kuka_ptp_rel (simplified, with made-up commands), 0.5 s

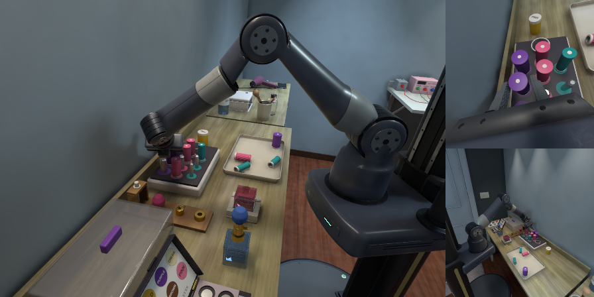R joints 10 61 67 -54 62 117, 586 -257 902, -8 -72 -69, -99 11 0, 45. Torso joints 529. Base. Camera 527 545 1344, -13 -87 -48, -99 13 4

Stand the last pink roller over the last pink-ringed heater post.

PTP_REL {A1 0.86, A2 -6.48, A3 3.80, A4 1.45, A5 -0.75, A6 -4.66}
